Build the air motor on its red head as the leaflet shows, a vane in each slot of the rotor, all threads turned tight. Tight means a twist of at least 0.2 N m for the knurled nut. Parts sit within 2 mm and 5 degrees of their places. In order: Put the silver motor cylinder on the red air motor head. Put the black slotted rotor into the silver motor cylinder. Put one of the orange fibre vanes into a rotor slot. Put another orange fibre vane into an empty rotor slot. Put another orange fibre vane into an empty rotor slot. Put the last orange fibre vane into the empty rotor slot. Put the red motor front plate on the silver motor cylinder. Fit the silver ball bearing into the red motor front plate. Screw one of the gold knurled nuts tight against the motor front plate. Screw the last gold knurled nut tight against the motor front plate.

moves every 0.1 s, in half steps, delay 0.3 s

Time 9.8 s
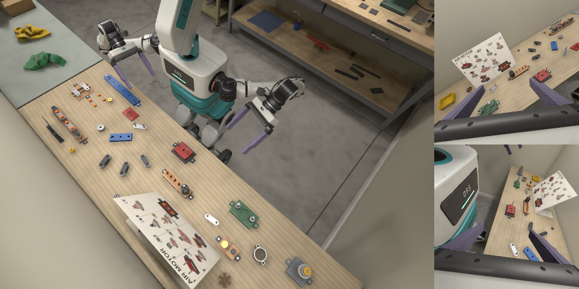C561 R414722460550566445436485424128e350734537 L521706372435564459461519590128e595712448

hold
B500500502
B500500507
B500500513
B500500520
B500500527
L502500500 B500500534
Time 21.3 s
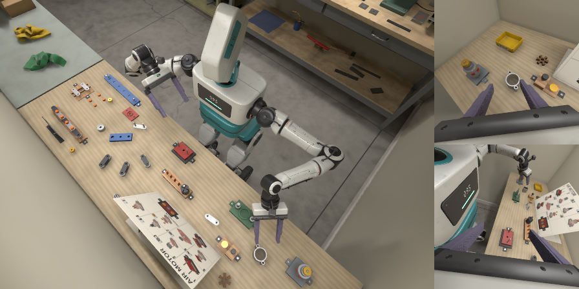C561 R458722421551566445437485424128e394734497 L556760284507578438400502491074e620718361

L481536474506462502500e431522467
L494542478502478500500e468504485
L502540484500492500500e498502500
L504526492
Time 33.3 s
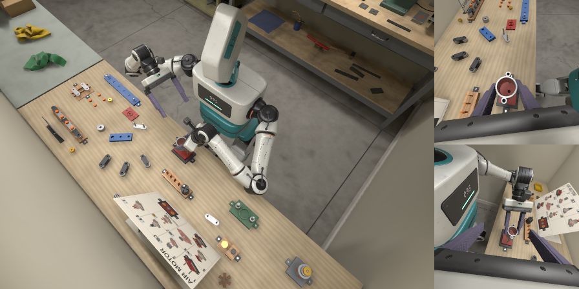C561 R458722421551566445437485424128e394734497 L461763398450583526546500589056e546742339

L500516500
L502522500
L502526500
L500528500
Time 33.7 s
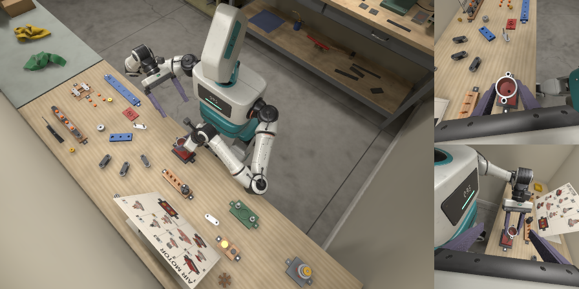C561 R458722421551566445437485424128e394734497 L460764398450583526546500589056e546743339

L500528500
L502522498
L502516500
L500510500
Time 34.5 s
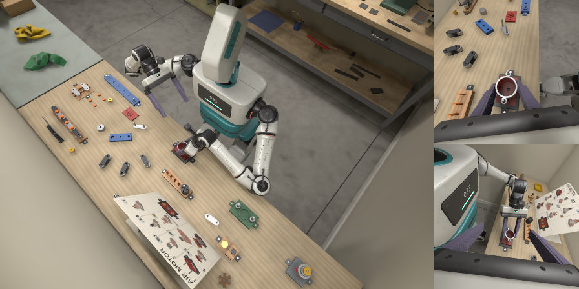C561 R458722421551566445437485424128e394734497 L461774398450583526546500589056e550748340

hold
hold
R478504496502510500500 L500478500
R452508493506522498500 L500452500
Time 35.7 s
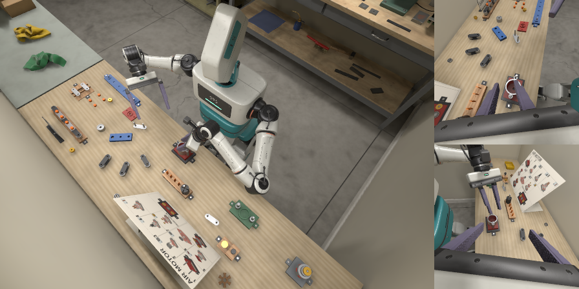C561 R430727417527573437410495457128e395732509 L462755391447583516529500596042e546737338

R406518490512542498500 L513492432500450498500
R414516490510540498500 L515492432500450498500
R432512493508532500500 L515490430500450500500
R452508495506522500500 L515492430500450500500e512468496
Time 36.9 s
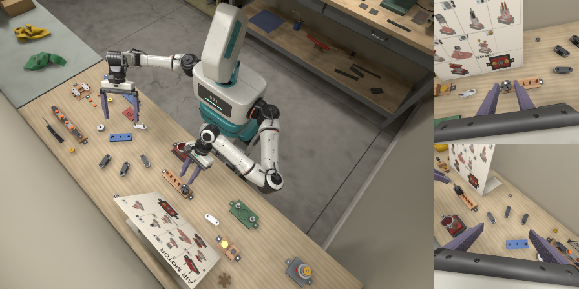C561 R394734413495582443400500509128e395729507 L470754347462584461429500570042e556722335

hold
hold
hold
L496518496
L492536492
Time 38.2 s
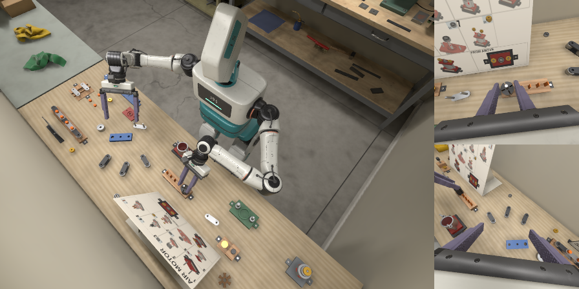C561 R394734413495582443400500509128e395729507 L467768343462584460428500569042e557730336

L498500500500500500460
L500500500
L500500500500500500464
hold
hold
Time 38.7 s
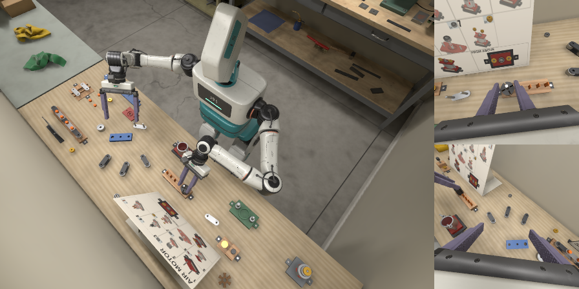C561 R394734413495582443400500509128e395729507 L467768343462584460427500568036e557730336

hold
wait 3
L500480500
L500456500
L498428502
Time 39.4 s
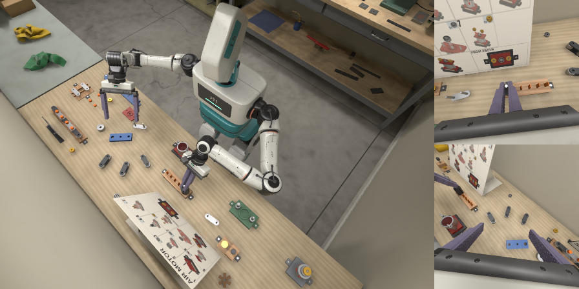C561 R394734413495582443400500509128e395729507 L467768343463584460427500568009e557730336

L500412512498502500500
L497418540498508500500e480438502
L493438568500514502500e480432506
L490460588500516502500e474436509
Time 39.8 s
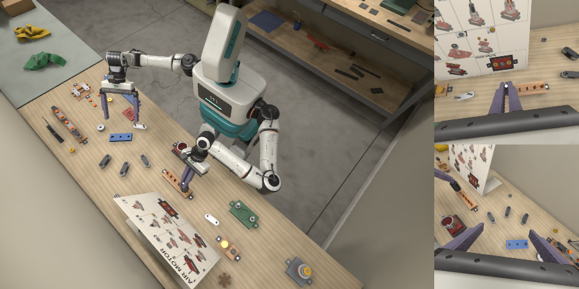C561 R394734413495582443400500509128e395729507 L467757343463584461427500569009e555726335

L488476598500518500500e460450513
L488484600500518500500e458452517
L490484600500518500500e458448521
L490482600500518502500e451456525
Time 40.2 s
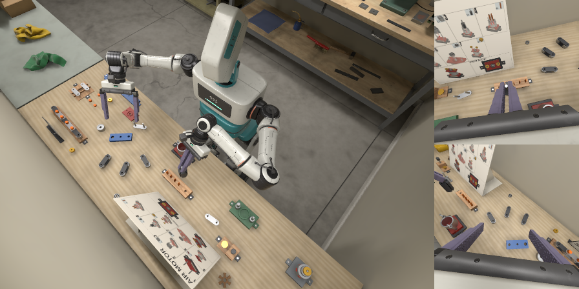C561 R394734413495582443400500509128e395730507 L465745359458584464435500576009e549712337

L490484600500518502500
L490488594500518500500
L490498584500516500500
L495522556500510500500
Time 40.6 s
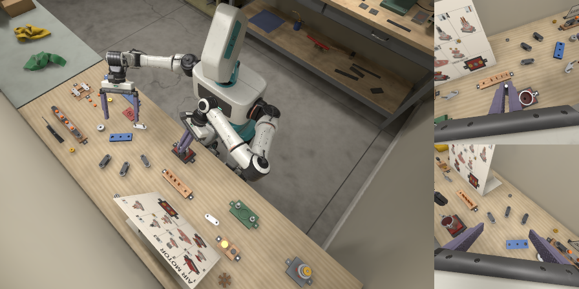C561 R394734413495582443400500509128e395730507 L463742382454584470446500584009e539702341

L497544528500506500500
L500548508
L502542502
L500524500
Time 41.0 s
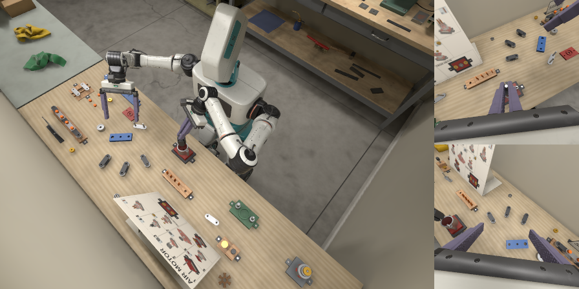C561 R394734413495582443400500509128e395730507 L461744397451584475455501589009e527699347

hold
hold
hold
L500500498
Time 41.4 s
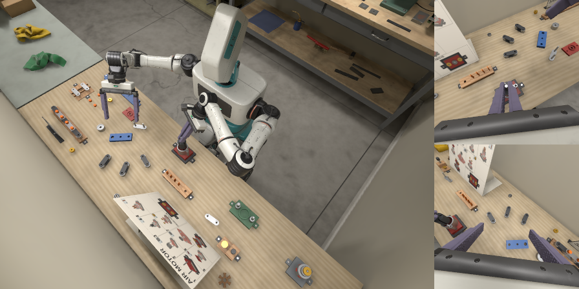C561 R394734413495582443400500509128e395730507 L461752398451584475455500589009e526703347

L500504498
L500510498
L500516500
L502520500
L502522502
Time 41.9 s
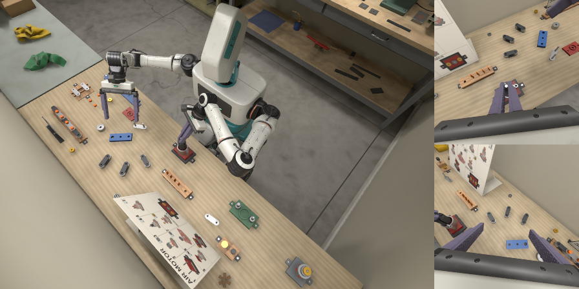C561 R394734413495582443400500509128e395730507 L461753397451584475455500589009e526704346

L500520500
L500518500
L502514502
L502508502
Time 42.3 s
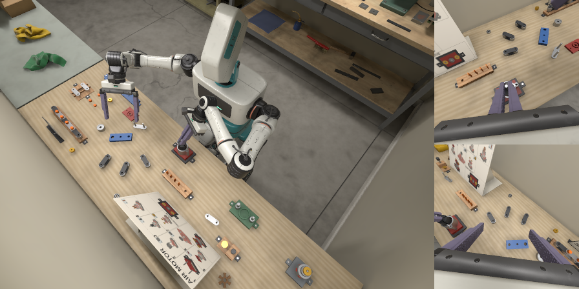C561 R394734413495582443400500509128e395730507 L461758397451584475455500589009e526706346

L502506502
L502508500
L500512500
L500512500
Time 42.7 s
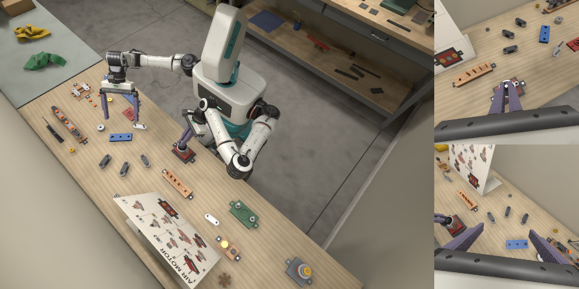C561 R394734413495582443400500509128e395730507 L461761397451584475455500589009e525708346

L500510500
L500506500
hold
hold
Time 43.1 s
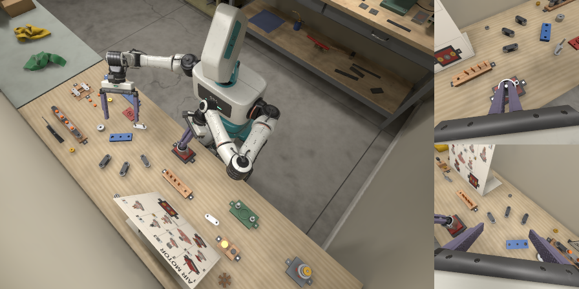C561 R394734413495582443400500509128e395730507 L461764397451584475455500589009e525710345

L502498500500500502500
hold
hold
L500500500500500500513
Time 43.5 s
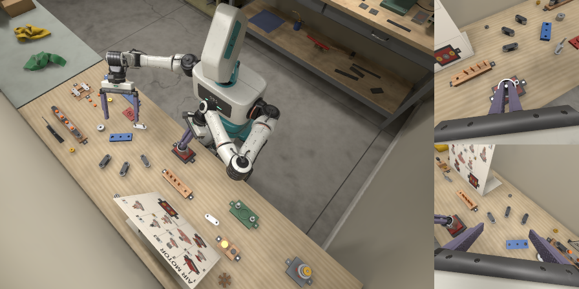C561 R394734413495582443400500509128e395730507 L461765397451584475455500589009e525711345

hold
hold
hold
hold
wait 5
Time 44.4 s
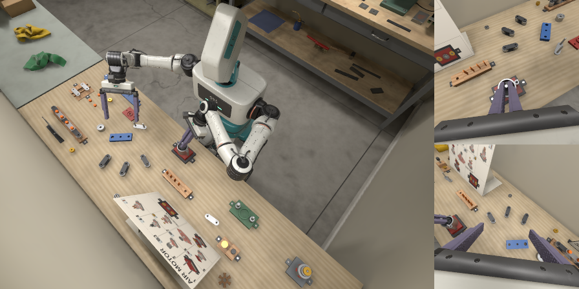C561 R394734413495582443400500509128e395730507 L461765397451583475455500589013e525711345

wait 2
L500474500
L498448498502498498492
L490444484504496492500
L481456464508492486500
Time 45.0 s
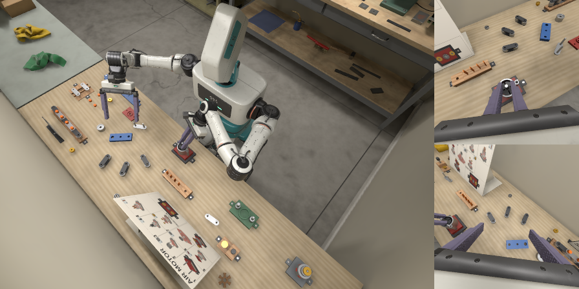C561 R394734413495582443400500509128e395730507 L462765397451583475455500589022e525711345

L469476439514484478500
L459496425519480474500
L456504419519480472500
L458506419519480470500
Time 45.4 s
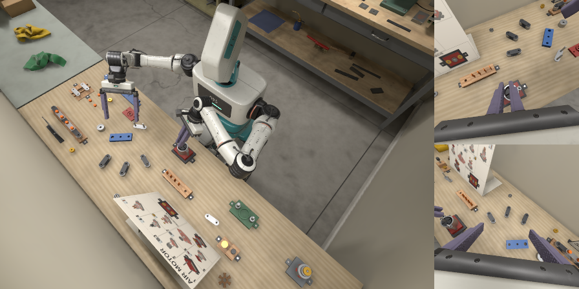C561 R394734413495582443400500509128e395730507 L458754392459588478451499587014e527706345

L461516427521478472500
L469532439519478474500
L481554462516482478500
L490568482514486484500
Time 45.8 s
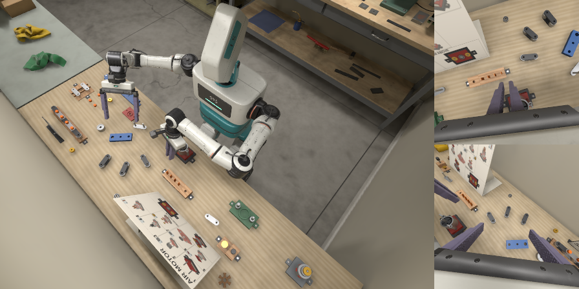C561 R394734413495582443400500509128e395730507 L449754374483598488437499578014e525708346

L496568492508492492500
L498560496502496498500
L500544500
L500528502
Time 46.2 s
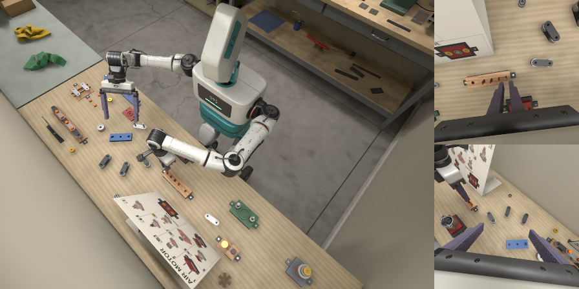C561 R394734413495582443400500509128e395730507 L445767367499600500428500569014e518713349

L500514500
hold
hold
hold
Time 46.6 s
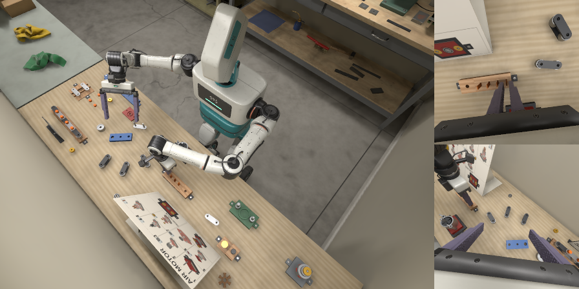C561 R394734413495582443400500509128e395730507 L445775367500600500427500569014e518718349

L500498500500500500486
hold
hold
hold
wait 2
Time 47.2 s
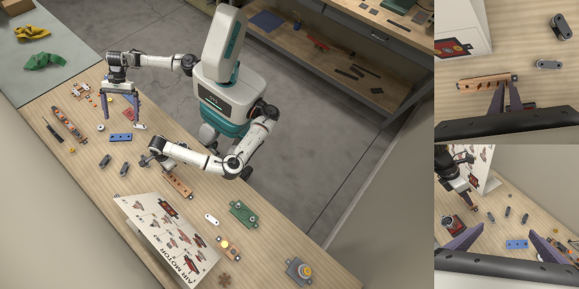C561 R394734413495582443400500509128e395730507 L445775367500600500427500569003e518719349

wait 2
L500482500
L500458500
L500438502
L506426508e498448508
L525430533e512438502
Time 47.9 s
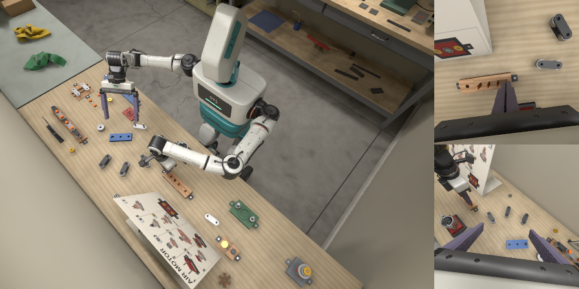C561 R394734413495582443400500509128e395730507 L445774367500600500427500568002e518718349

L543440559e524438498
L555452573e526446499
L560460579e522460498
L560464581
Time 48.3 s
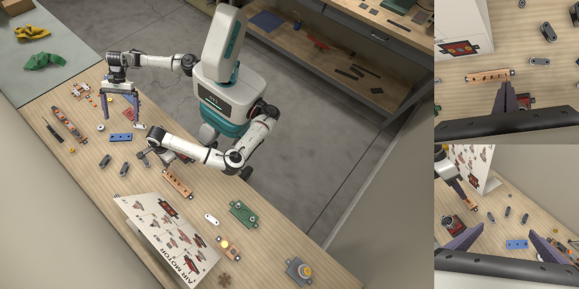C561 R394734413495582443400500509128e395730507 L449757372499600500427500569002e520704350

L556464579
L538476579
L519494572
R498500500 L505520544
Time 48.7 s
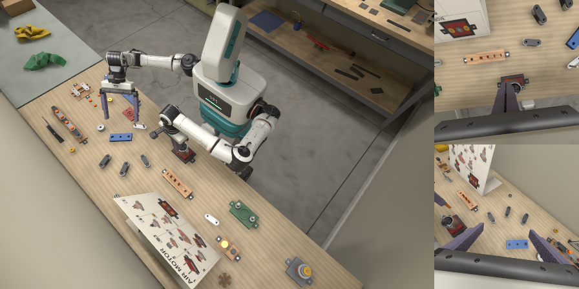C561 R394734413495582443400500509128e395729507 L460749387499600499427500569002e524698349

L502536516
L500528502
hold
hold
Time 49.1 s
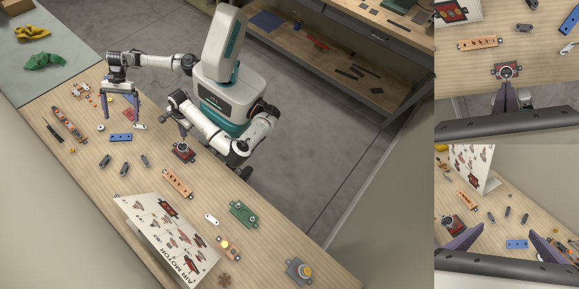C561 R394734413495582443400500509128e395729507 L466748401500600499427500569002e521695352

hold
L500508498
L500516498500502500500
L500520498
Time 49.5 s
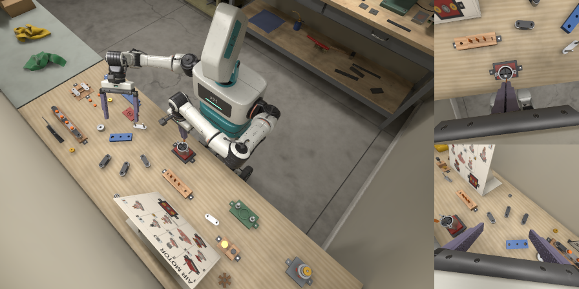C561 R394734413495582443400500509128e395729507 L466751401500600500427500568002e521697352

L500520500
L502518500
L500514500
L500510500
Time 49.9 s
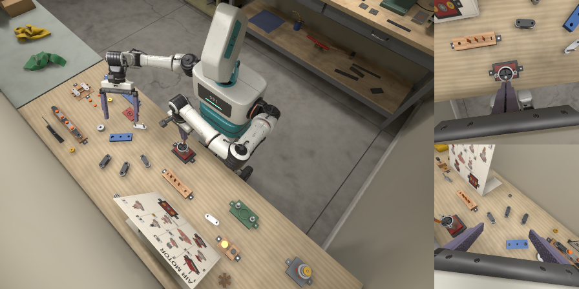C561 R394734413495582443400500509128e395729507 L466755401500600500428500569002e521698351

L500510500
L500508500
L500506500
hold
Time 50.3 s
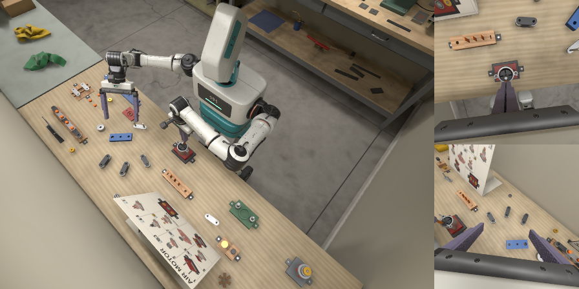C561 R394734413495582443400500509128e395729507 L466758401500600500428500569002e521700351

hold
hold
L500512500
L498524498
L498528498500498500500
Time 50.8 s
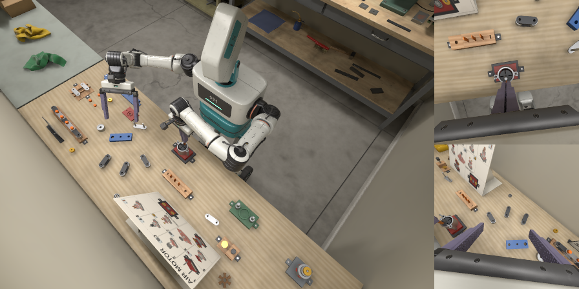C561 R394734413495582443400500509128e395729507 L466759401500600500428500569002e521700350

L500528500
L500524500
L500520500
L500516500
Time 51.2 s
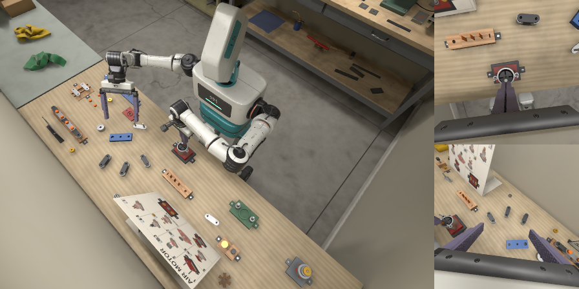C561 R394734413495582443400500509128e395729507 L466763401500600500427500569002e521702350

L500512500
L500506500
L500504500500500500510
L500502500500500500508
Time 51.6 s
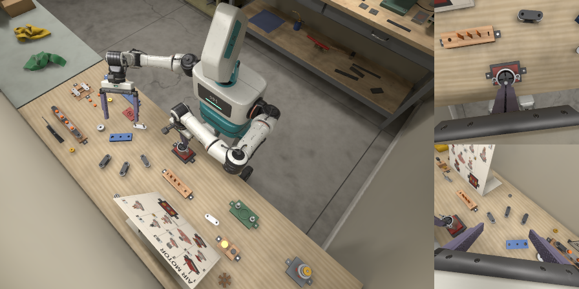C561 R394734413495582443400500509128e395729507 L466768401500600500427500568002e520705349

hold
hold
hold
L500502498
hold
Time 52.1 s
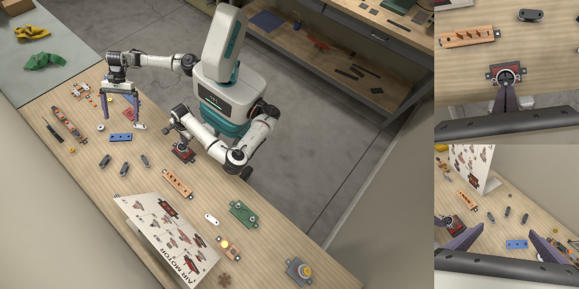C561 R394734413495582443400500509128e395729507 L466769401499600500427499568005e520705349

hold
hold
hold
L500476500
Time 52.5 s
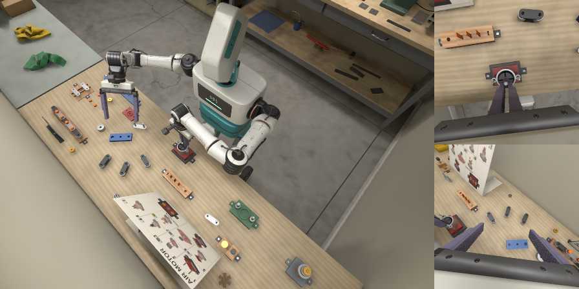C561 R394734413495582443400500509128e395729507 L466769401500600500427500568009e520705349

L498450496
L492436486
L487436468500500500505
L475460437
L464488411
